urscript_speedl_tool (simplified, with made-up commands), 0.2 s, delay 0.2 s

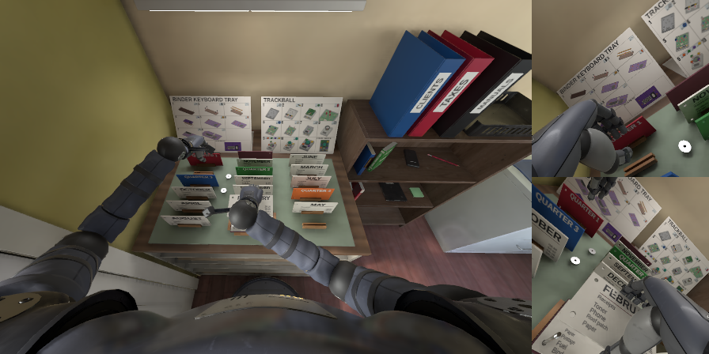R -61 605 303, 5 100 8, 0 -8 100, 88, tips 15 -7 124, 21 95 125, 4 96 125, -13 95 121, -27 91 109. L -254 543 497, 1 99 17, -1 17 -99, 20, tips 15 -29 125, 21 -65 125, 4 -64 125, -13 -65 122, -27 -67 110. Base. Head 0 54. Camera 716, 0 81 58, 100 0 0

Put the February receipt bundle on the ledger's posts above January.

right: speedl(in_tool([0.001, -0.022, 0.013, 0.00, 0.00, 0.00]), a=5)
right: rq_move(61)
right: set_thumb([0.000, 0.000, 0.000])
right: set_index([0.000, 0.000, 0.000])
right: set_middle([0.000, 0.000, 0.000])
right: set_ring([0.000, 0.000, 0.000])
right: set_little([0.000, 0.000, 0.000])
left: speedl(in_tool([-0.001, 0.002, -0.003, 0.00, 0.00, 0.00]), a=5)
left: rq_move(201)
left: set_thumb([0.000, 0.000, 0.000])
left: set_index([0.000, 0.000, 0.000])
left: set_middle([0.000, 0.000, 0.000])
left: set_ring([0.000, 0.000, 0.000])
left: set_little([0.000, 0.000, 0.000])
set_base([0.000, 0.000, 0.00])
set_head([0.00, 0.00])
